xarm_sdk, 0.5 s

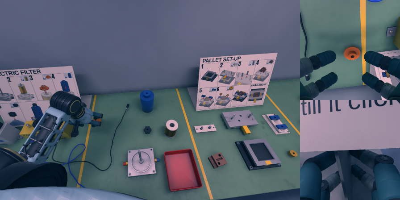R 103 -747 309, 7 -100 -2, -85 -5 -52, 0, tips 19 -9 130, 19 4 131, -19 7 131, -19 -5 131. L 342 383 95, 18 11 -98, -25 97 6, 35, tips 19 26 110, 19 -26 110, -19 -26 110, -19 26 110. Base. Camera 123 20 663, 59 17 -79, 28 -96 0
right.set_servo_cartesian([103.5, -747.1, 308.6, -92.1, -58.6, -174.3])
right.set_gripper_position(0)
right.move_thumb(18.8, -8.5, 130.2)
right.move_index(18.6, 4.2, 130.6)
right.move_middle(-18.6, 7.3, 130.6)
right.move_ring(-18.6, -5.2, 130.7)
left.set_servo_cartesian([341.9, 382.8, 95.2, 176.6, 11.6, -166.1])
left.set_gripper_position(269)
left.move_thumb(18.6, 25.7, 110.0)
left.move_index(18.6, -25.8, 110.2)
left.move_middle(-18.6, -26.0, 110.3)
left.move_ring(-18.6, 25.7, 110.2)
base.move(0.0, 0.0, 0.0)

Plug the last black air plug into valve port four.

right.set_servo_cartesian([103.7, -747.0, 309.4, -91.4, -58.2, -174.9])
right.move_thumb(18.9, 14.5, 116.6)
right.move_index(17.6, -21.8, 113.6)
right.move_middle(-18.6, -26.0, 107.5)
right.move_ring(-19.6, 23.8, 109.7)
left.set_servo_cartesian([474.0, 298.8, 81.1, 179.4, 7.0, -171.6])
left.set_gripper_position(266)
left.move_thumb(18.6, 26.2, 110.1)
left.move_index(18.6, -25.5, 110.4)
left.move_middle(-18.6, -26.3, 110.4)
left.move_ring(-18.6, 25.5, 110.2)
base.move(-0.1, 0.0, 0.0)
